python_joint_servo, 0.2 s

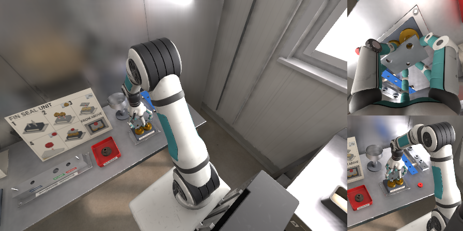R joints 5 28 111 0 41 0, 556 -42 120, 0 0 -100, 100 -8 0, 56, tips 0 -42 146, 56 -17 146, 20 26 145, -19 27 145, -53 -17 146. Torso joints 789. Camera 2 139 831, 49 -40 -77, -63 -78 0
arm.servo_j([0.087, 0.487, 1.932, -0.001, 0.722, -0.005])
arm.gripper.move(0.056)
arm.move_thumb(0.000, -0.042, 0.146)
arm.move_index(0.056, -0.017, 0.146)
arm.move_middle(0.020, 0.026, 0.145)
arm.move_ring(-0.019, 0.027, 0.145)
arm.move_little(-0.053, -0.017, 0.146)
torso.move(0.789)

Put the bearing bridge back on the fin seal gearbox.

arm.servo_j([0.087, 0.492, 1.927, -0.002, 0.722, -0.001])
arm.gripper.move(0.041)
arm.move_thumb(0.000, -0.016, 0.136)
arm.move_index(0.019, -0.017, 0.137)
arm.move_middle(0.021, 0.008, 0.139)
arm.move_ring(-0.022, 0.008, 0.139)
arm.move_little(-0.017, -0.012, 0.136)
